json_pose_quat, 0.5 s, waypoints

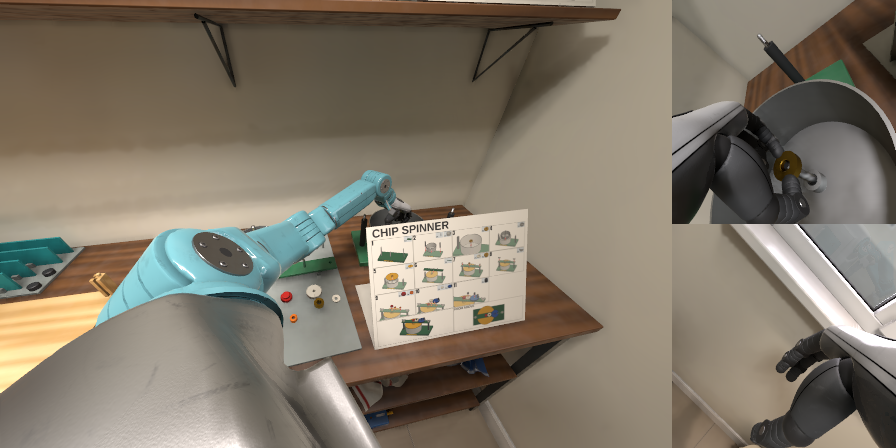R 411 -402 283, 0 0 -100, 97 -26 0, 60, tips 15 9 125, 24 84 126, 6 84 125. L 600 481 86, 0 0 -100, -100 3 0, 13, tips 17 -27 107, 17 -66 108, 6 -44 65. Base. Head 58 38. Camera 97 73 577, 42 67 -61, 85 -53 0
{"right": {"position": [0.411, -0.402, 0.283], "rotation": [0.001, -0.793, -0.609, -0.001], "gripper": 0.060, "thumb": [0.015, 0.009, 0.125], "index": [0.024, 0.084, 0.126], "middle": [0.006, 0.084, 0.125]}, "left": {"position": [0.600, 0.481, 0.086], "rotation": [0.002, 0.697, -0.718, 0.001], "gripper": 0.013, "thumb": [0.017, -0.027, 0.107], "index": [0.017, -0.066, 0.108], "middle": [0.006, -0.044, 0.065]}, "base": [0.000, 0.000, 0.000], "head": [1.013, 0.656]}

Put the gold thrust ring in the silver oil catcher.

{"left": {"position": [0.600, 0.481, 0.081], "gripper": 0.009, "thumb": [0.017, -0.029, 0.106], "index": [0.019, -0.061, 0.106], "middle": [0.006, -0.045, 0.065]}, "head": [1.010, 0.656]}
